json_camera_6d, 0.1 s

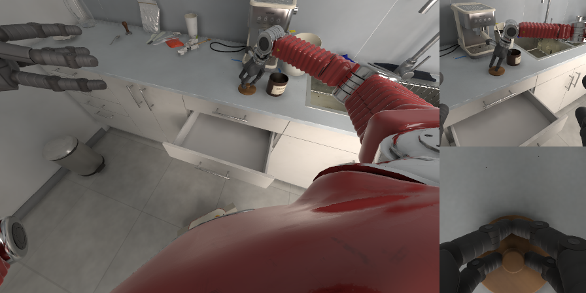R 136 -329 751, -20 23 95, 85 -44 28, 0, tips 18 -6 146, 18 5 146, -18 18 146, -18 -18 146. L -245 -165 265, 78 -33 53, 59 67 -45, 126, tips 18 74 147, 18 -74 147, -18 -74 147, -18 74 147. Camera 1381, 0 -54 -84
{"right": {"position": [0.136, -0.329, 0.751], "rotation": [-0.482, -0.870, 0.105, 0.853, -0.439, 0.280], "gripper": 0.000, "thumb": [0.018, -0.006, 0.146], "index": [0.018, 0.005, 0.146], "middle": [-0.018, 0.018, 0.146], "ring": [-0.018, -0.018, 0.146]}, "left": {"position": [-0.245, -0.165, 0.265], "rotation": [0.206, -0.664, -0.719, 0.592, 0.670, -0.449], "gripper": 0.126, "thumb": [0.018, 0.074, 0.147], "index": [0.018, -0.074, 0.147], "middle": [-0.018, -0.074, 0.147], "ring": [-0.018, 0.074, 0.147]}}

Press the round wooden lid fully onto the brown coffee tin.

{"right": {"position": [0.136, -0.329, 0.751], "rotation": [-0.482, -0.870, 0.105, 0.853, -0.439, 0.280], "gripper": 0.000, "thumb": [0.018, -0.005, 0.145], "index": [0.018, 0.001, 0.144], "middle": [-0.018, 0.013, 0.145], "ring": [-0.018, -0.013, 0.145]}, "left": {"position": [-0.245, -0.165, 0.265], "rotation": [0.207, -0.663, -0.719, 0.592, 0.670, -0.448], "gripper": 0.126, "thumb": [0.018, 0.074, 0.147], "index": [0.018, -0.074, 0.147], "middle": [-0.018, -0.074, 0.147], "ring": [-0.018, 0.074, 0.147]}}
